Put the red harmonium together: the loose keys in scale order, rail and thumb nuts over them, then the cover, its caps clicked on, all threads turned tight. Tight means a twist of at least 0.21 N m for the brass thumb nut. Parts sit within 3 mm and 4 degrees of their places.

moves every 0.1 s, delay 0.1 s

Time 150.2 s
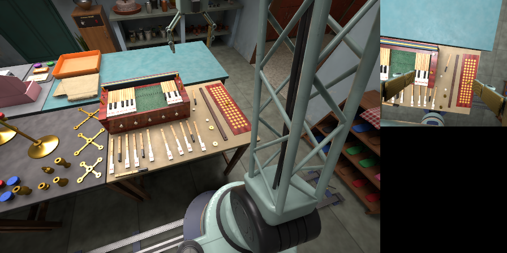C555 R500589432500600500596500529176e527455328

hold
R500499500
R500496500e500496500
R500491500e500491500
R500486500e500485500
R500483500e500482500
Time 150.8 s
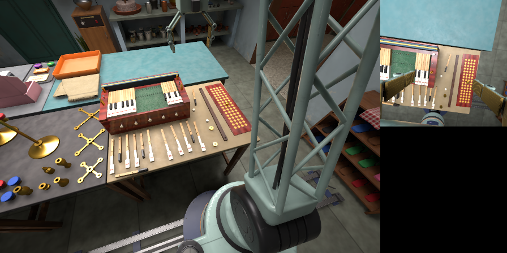C555 R500589432500600500596500529176e527454328

R500479500e500479500
R500475500e500478499
R500474500e500477499
R500476500e500478499
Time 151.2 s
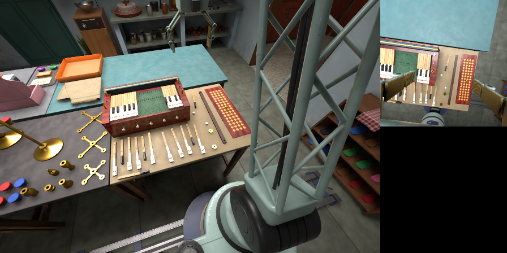C555 R500588432500600500596500529176e527454327

R500478500e500479500
R500479500e500479500
R500479500e500478500
R500478500e500478500
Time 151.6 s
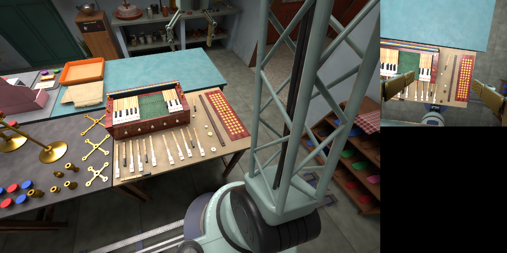C555 R500587432500600500596500529176e527454327

R500479500e500479500
R500480500e500480500
R500481500e500480501
R500479500e500479500
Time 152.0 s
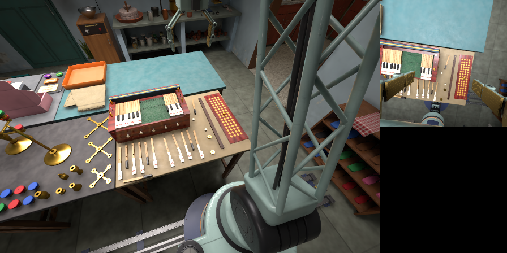C555 R500587432500600500596500529176e527454327

R500478500e500479500
R500479500e500479500
R500479500e500479500
R500479500e500479500
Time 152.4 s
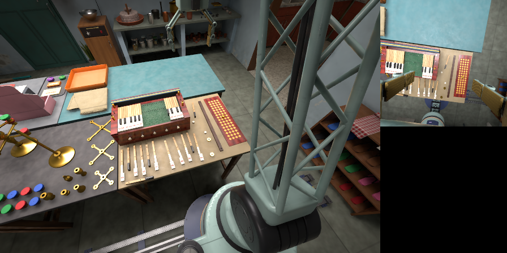C555 R500587432500600500596500529176e527455327

R500480500e500479500
R500479500e500479500
R499480500e500479501
R500478500e500478500
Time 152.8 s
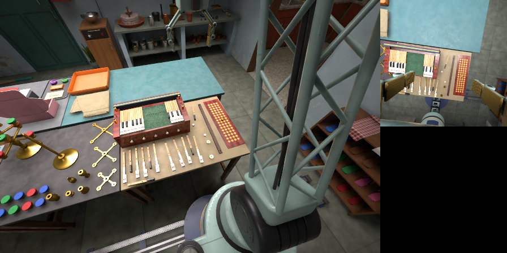C555 R500587432500600500596500529176e527455327

R500479500e500478500
R500478500e500478500
R500478500e500478500
R500478500e500478500
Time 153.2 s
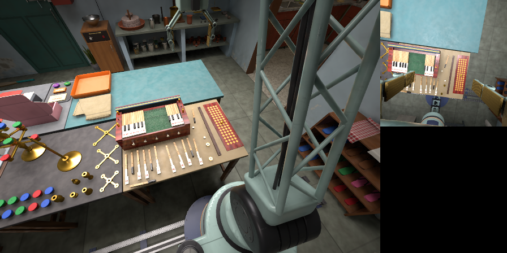C555 R500587432500600500596500529176e527454327

R500479500e500478500
R500479500e500479500
R500481500e500479501
R500484500e499479502
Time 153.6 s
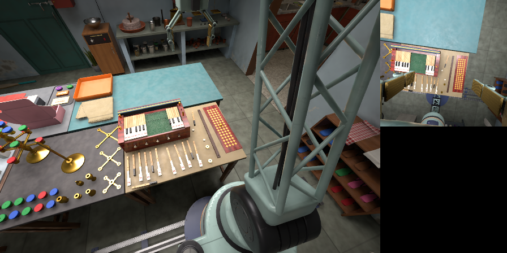C555 R500588432500600500596500529176e527454327

R500488500e499484502
R500493500e500491501
hold
hold
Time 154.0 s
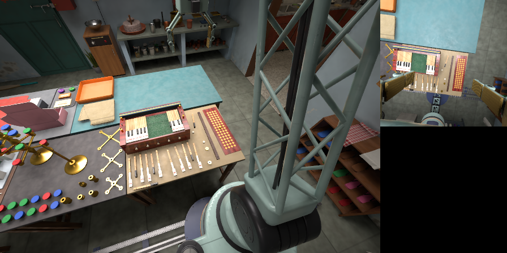C555 R500589432500600500596500529176e527455328

hold
B500505507
B500516522
B500530540
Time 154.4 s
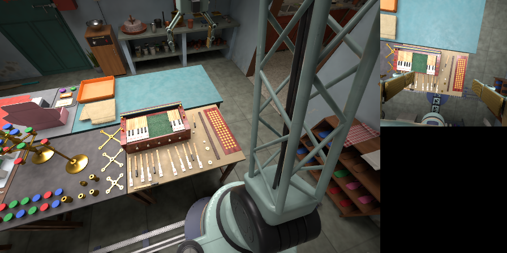C555 R500589431499600500596501529176e527455328

B501541555
B503547563
B505545562
B505539554
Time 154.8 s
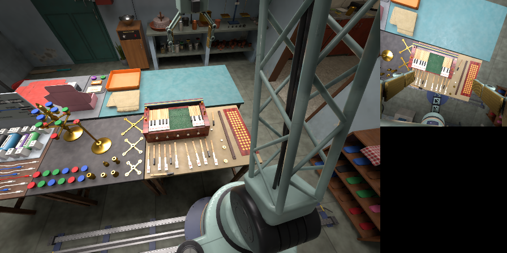C555 R500589431500600500596500529176e531455328

B505527539
B503513519
R503500502
hold
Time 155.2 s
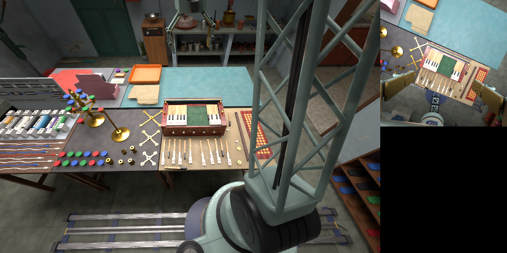C555 R500589431502600500596498529176e527455327

hold
hold
hold
hold
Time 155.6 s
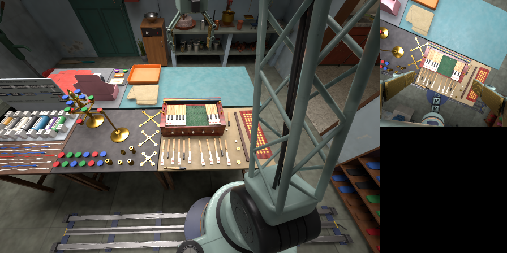C555 R500589432500600500596500529176e527455328

hold
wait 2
R498506495500501500460
R495513488500502500460
R490523478500503500460
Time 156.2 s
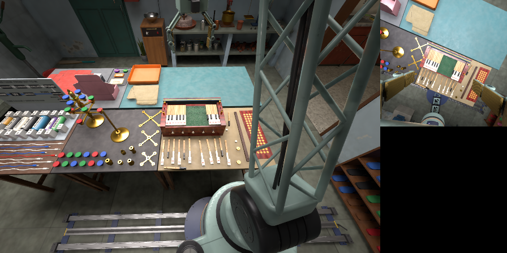C555 R500591430500600500596500528176e526455327

R487531471500504500500
R486538466500504500500
R485541465500504500500
R486543465500504501460
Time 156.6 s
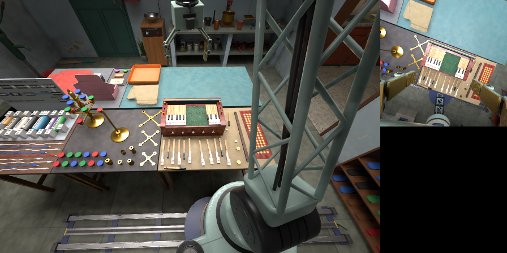C555 R494605418501600500597499522159e523454324

R486545466499504501460
R487546468499504501460
R487548470499504501460
R488549471499504501460
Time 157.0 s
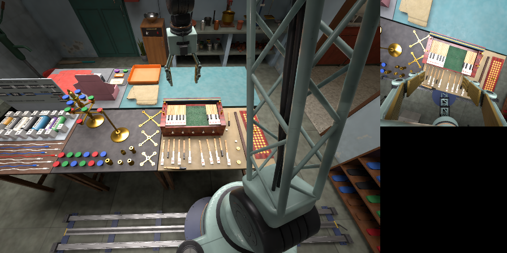C555 R488624404501600500599499516110e517456327

R489550473500504501460
R489551475500504501460
R490552476500503501460
R491553478499503500462
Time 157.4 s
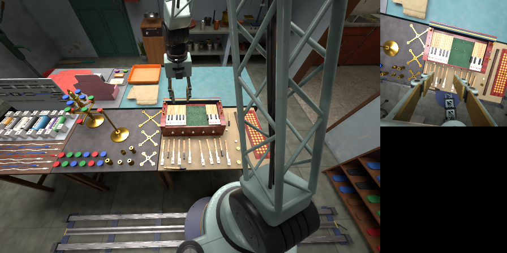C555 R484645393500600500599500510053e509463335

R491553480499503500500
R491554482500502501500
R493555483500502501500
R494556485
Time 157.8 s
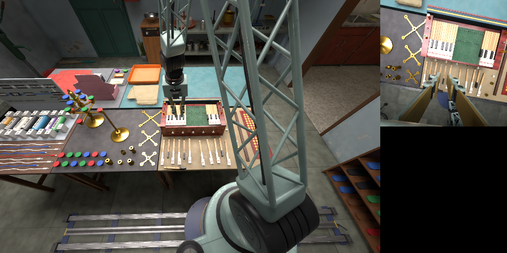C555 R481665386501600500600499507022e500472345

R495556487500502501500
R495557489
R496557490501501501500
R497557492
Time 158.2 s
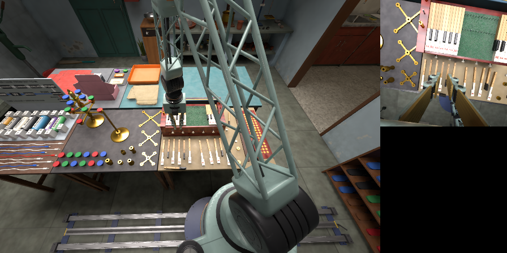C555 R478689380500600499600500504022e489489359

R498557493501501500500
R498557495
R498557497
R499554498
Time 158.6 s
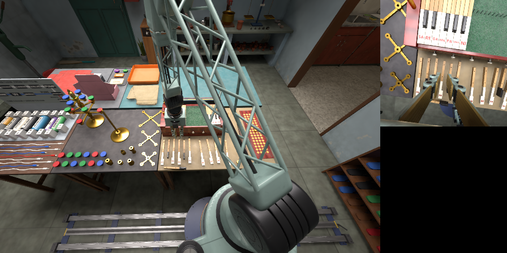C555 R477714377501600500600499503022e479511373

R500548499
R500536500
R499523501501501501500
R500510500
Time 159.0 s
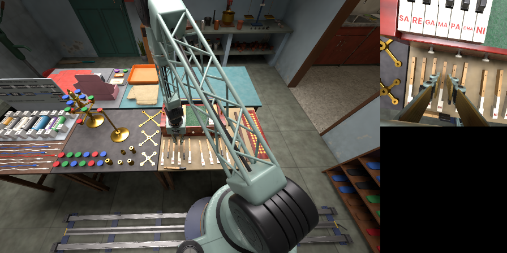C555 R477735377501600500600499503022e473533383

hold
hold
hold
hold
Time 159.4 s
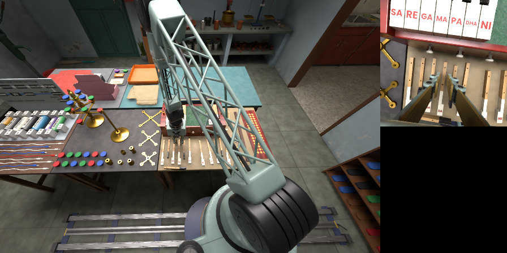C555 R477736377500600500600500502022e473534383

R500507500
R500513501500499500500
R500515501
R500510500
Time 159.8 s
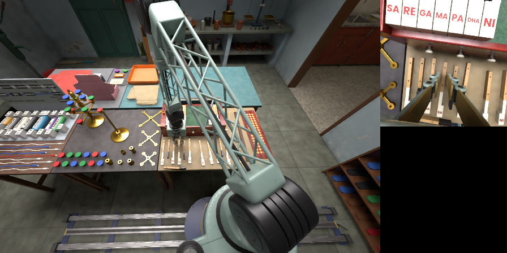C555 R477740377500600500600500503022e473538385

R500505500
hold
R500500500
R500500500500500500478
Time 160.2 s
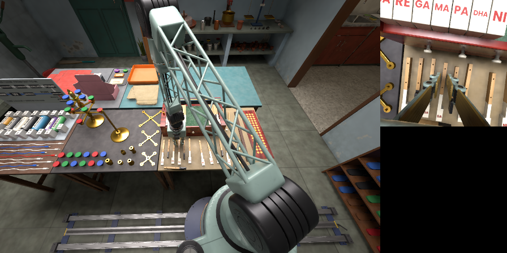C555 R477742377500600500600500503022e472540385

hold
hold
hold
R500499500
